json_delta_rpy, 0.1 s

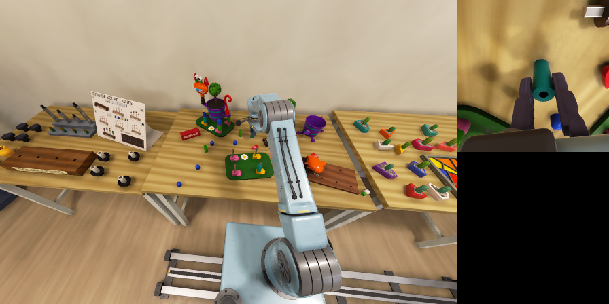R 718 113 42, 1 0 -100, -86 -50 -1, 20. Base. Camera 16 192 692, 63 6 -78, 10 -100 0

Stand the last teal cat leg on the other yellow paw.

{"arm": {"position": {"x": 0.0, "y": 0.0, "z": 9.9}, "grip": 0.15}}
